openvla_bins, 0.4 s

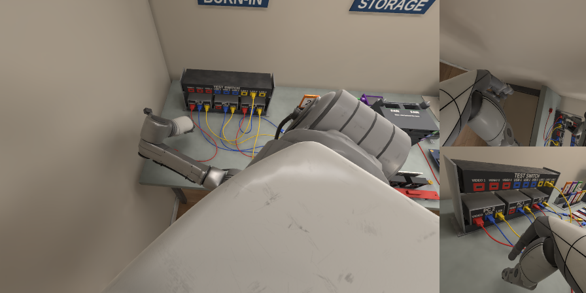R -168 -81 832, -19 20 96, 86 -44 26, 7, tips 16 33 135, 17 67 136, 6 47 81, -11 43 72. L -268 473 531, 40 -85 34, 56 -6 -83, 104, tips 9 10 133, 25 -112 135, 6 -113 135, -11 -113 131. Base. Head -47 59. Camera 751, 0 -52 -85

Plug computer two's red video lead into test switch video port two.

121 167 112 138 93 89 18 128 128 128 128 128 128 128 128 128 128 128 128 128 128 128 128 128 128 255 128 128 128 128 128 128 128 128 128 128 128 128 128 128 128 128 128
